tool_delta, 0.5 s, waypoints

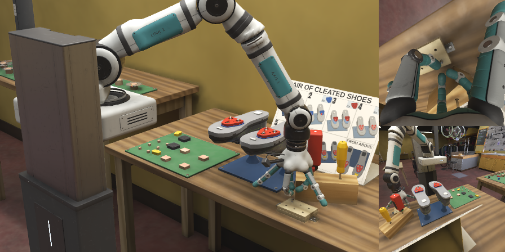R 307 766 1458, 0 100 1, 57 0 82, 18, tips 0 -17 133, 111 -36 131, 10 14 133, -10 14 133, -113 -36 129. Base. Camera 809, -1 35 94, 100 2 0

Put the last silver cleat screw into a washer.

R500500527500499500500t500500500i502499498m500500500r500500500l500500500
